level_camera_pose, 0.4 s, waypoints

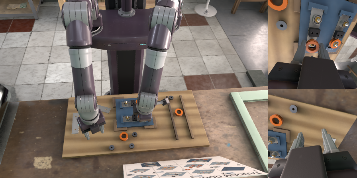R -141 812 402, 1 100 0, -88 1 -47, 52. L 63 835 501, -2 96 27, -9 -27 96, 36. Base. Camera 899, 2 79 62, 100 -3 0
R465703350501600500412501453052 L516709375498596527491473596036 B500500500

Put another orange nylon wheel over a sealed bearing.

L516709375498596527491473596001
